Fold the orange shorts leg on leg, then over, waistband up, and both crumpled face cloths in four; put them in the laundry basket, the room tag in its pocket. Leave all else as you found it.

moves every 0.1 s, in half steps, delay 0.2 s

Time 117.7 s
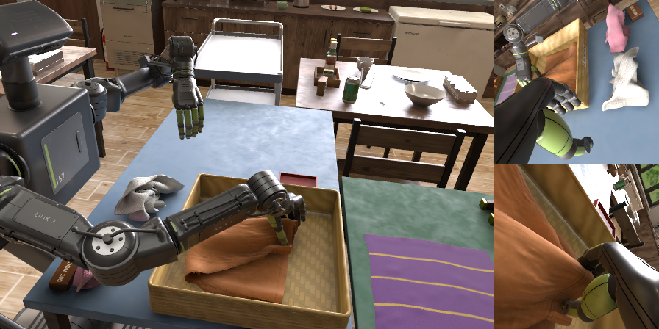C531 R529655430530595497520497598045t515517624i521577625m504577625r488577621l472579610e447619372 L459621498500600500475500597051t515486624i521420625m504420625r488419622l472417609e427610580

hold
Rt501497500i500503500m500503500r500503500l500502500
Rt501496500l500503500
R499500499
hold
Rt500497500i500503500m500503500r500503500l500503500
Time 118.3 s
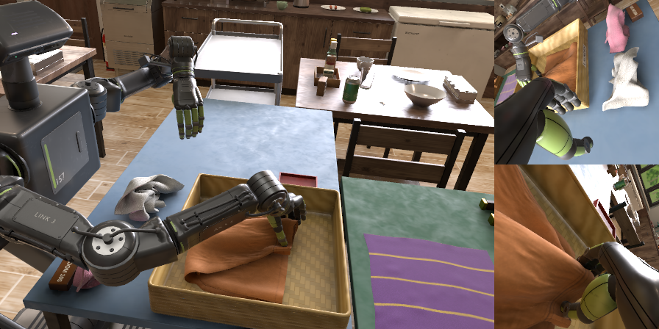C531 R529655430530595497520497598054t515513624i521581625m504581625r488582621l472584610e447619373 L459621498500600500475500597051t515486624i521420625m504420625r488419622l472417609e427610580

hold
Ri500503500
hold
Rt500497500i500503500m500503500r500503500l500502500
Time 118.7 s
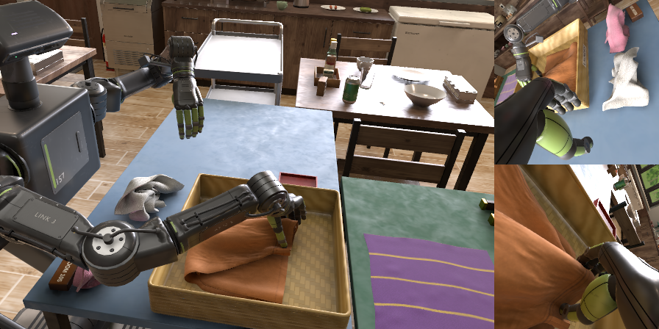C531 R529655430530595497520497598060t515510624i521584625m504584625r488585621l472587610e447619373 L459621498500600500475500597051t515486624i521420625m504420625r488419622l472417609e427610580

Ri500503500l500503499
Rt500497500m500503500
hold
Rt500496500i500503500m500504500r500504500l500502500
R499500499l501501500
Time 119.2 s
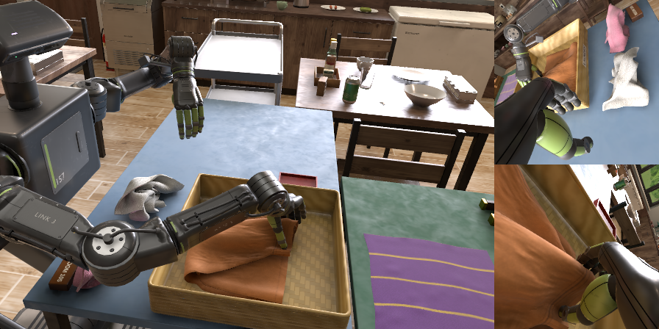C531 R529655430530595497520497598065t515507624i521587625m504587625r488587621l472590609e447619373 L459621498500600500475500597051t515486624i521420625m504420625r488419622l472417609e427610580

hold
Rl500501500
Rt500497500i500503500m501503500r500503500l500503499
hold
